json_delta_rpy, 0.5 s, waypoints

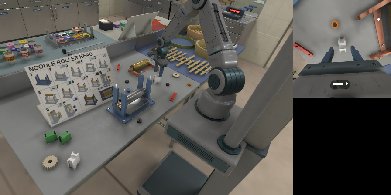R 517 -207 80, 0 0 -100, 91 -41 0, 56. Base. Camera -50 713 717, 44 -64 -63, -76 -64 12

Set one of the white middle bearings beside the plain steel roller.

{"arm": {"position": {"x": 0.5, "y": -0.2, "z": -29.2}, "rotation": {"roll": 0.2, "pitch": 0.0, "yaw": 0.5}}}
